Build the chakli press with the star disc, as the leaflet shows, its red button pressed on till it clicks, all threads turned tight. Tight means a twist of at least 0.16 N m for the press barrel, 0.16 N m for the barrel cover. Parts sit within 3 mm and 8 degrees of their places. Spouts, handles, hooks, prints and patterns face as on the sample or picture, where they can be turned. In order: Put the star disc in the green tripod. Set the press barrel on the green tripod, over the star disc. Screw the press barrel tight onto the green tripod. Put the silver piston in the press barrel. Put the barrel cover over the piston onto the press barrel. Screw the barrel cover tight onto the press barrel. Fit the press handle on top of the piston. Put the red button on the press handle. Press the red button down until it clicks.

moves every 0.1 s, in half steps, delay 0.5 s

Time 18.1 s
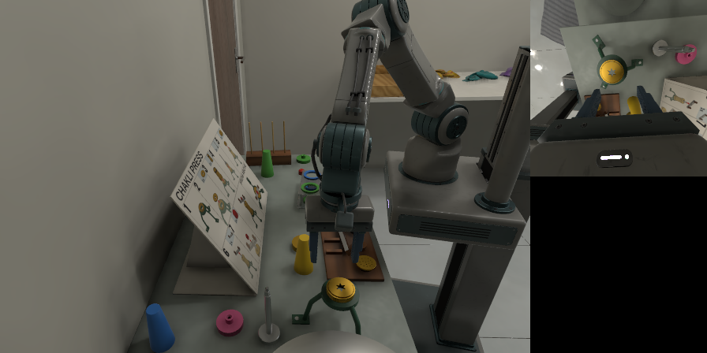C530 R534612373500600500400500503066e566516447

R457472599502492500500
R457474597502492500500
R457474597500492500500
R459474599500492500500
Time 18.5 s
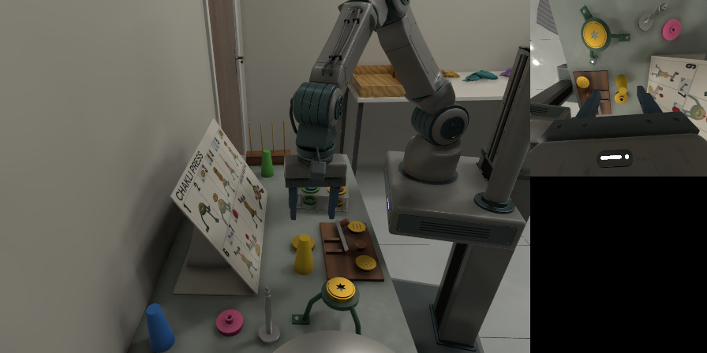C530 R526601393500600500400500500066e570508461

R459474599500492500500
R457476597502492500500
R457476597502492500500e499506542
R457476597500492500500
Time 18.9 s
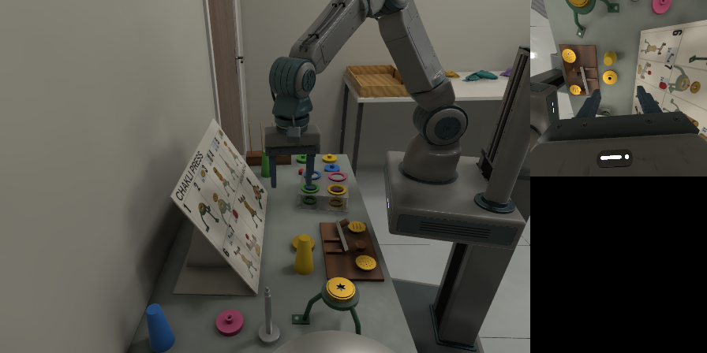C530 R516595414500600500400500494066e574505473

R457476601500492500500
R459478599502492500500
R457480597502492500500
R457482599500494500500
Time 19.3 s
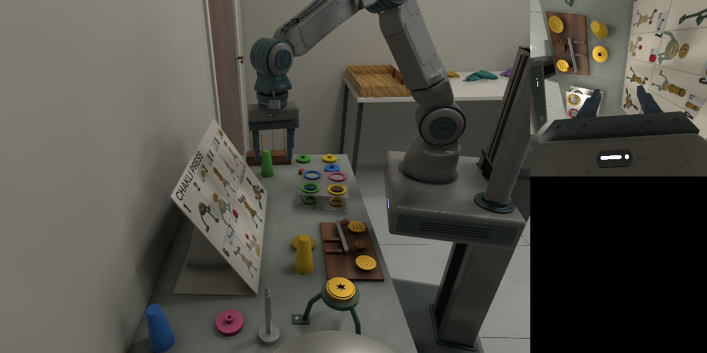C530 R507590435500600500401500488066e577503482

R457486601500494500500
R457490601500492500500
R457496599500492500500
R457500601502492500500
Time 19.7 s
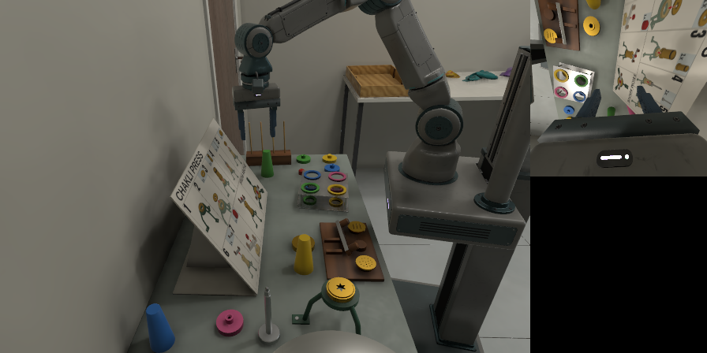C530 R497584457500600500402500481066e576505491

R457506601502492500500
R457514599500492500500
R457526595500492500500
R459536595502492500500
